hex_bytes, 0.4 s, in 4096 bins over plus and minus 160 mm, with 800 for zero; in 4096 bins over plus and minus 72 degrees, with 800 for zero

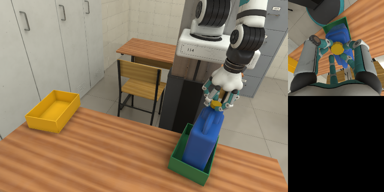R 305 374 542, 0 99 11, -24 10 -97, 43, tips 0 -27 145, 28 6 143, 3 28 144, -29 15 145, -20 -21 143. Camera 649, 5 56 83, 100 -9 0

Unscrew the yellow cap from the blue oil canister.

7F98058008017F9D09BB88008008007D48037E67FD816805800800800800800800
